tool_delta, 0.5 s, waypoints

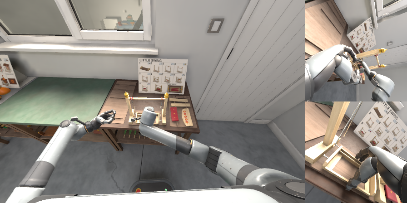R -36 627 415, 0 100 8, 2 -8 100, 78, tips 16 -7 124, 27 87 125, 6 87 124, -13 41 59. L -228 515 345, 99 -16 -3, -9 -34 -94, 17, tips 17 -23 107, 26 -69 109, 6 -44 74, -13 -41 66. Base. Camera 1418, 0 74 67, 100 0 0

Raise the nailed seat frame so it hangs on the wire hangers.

R501508491502500499486t500516503i499491500m500491499r500501498 L500500501500500500501t500501500i500500500m500500500r500500500 B500500500
